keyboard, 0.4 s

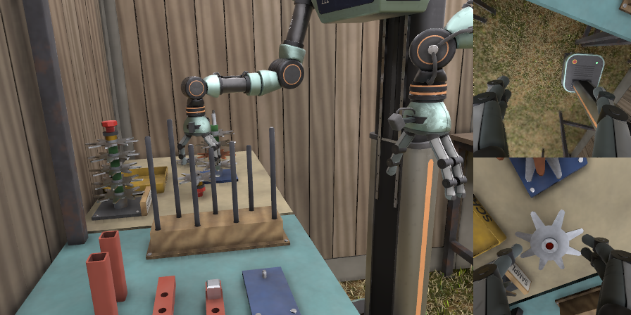R -137 308 1153, 0 100 0, 95 0 -31, 93, tips 0 -56 146, 12 54 146, -12 54 146. L 337 234 666, 0 100 1, -36 -1 93, 126, tips 0 75 145, 12 -74 147, -12 -74 147. Base. Camera 422, -1 25 97, 100 5 0

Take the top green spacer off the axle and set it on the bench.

R> d18 r57 w49 x25 thumb 0 6 0 index 0 -16 0 middle 0 -15 0
